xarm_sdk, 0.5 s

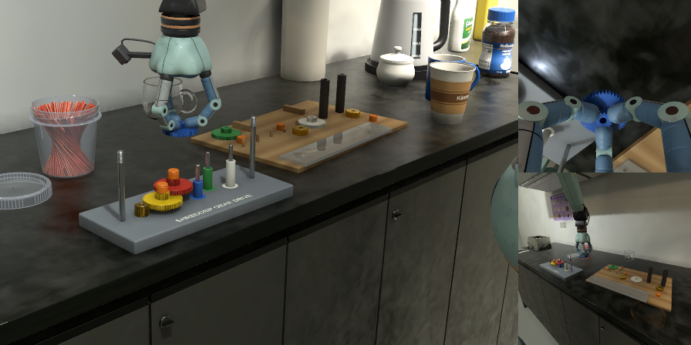R 470 322 77, 1 1 -100, 35 -94 0, 12, tips 0 -15 132, 11 6 132, -12 6 132. Base. Camera -505 1048 447, 69 -64 -34, -67 -74 3
arm.set_servo_cartesian([470.2, 322.1, 77.4, -179.8, -0.6, 20.2])
arm.set_gripper_position(70)
arm.move_thumb(0.0, -14.9, 131.9)
arm.move_index(11.1, 6.0, 132.2)
arm.move_middle(-12.4, 6.5, 131.9)
base.move(0.0, 0.0, 0.0)

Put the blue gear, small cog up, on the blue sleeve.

arm.set_servo_cartesian([377.5, 369.7, 99.3, -179.8, -0.3, 36.9])
arm.set_gripper_position(0)
arm.move_thumb(0.0, -12.8, 130.6)
arm.move_index(5.6, 3.6, 128.9)
arm.move_middle(-8.0, 4.9, 129.6)
base.move(0.0, 0.1, 0.0)
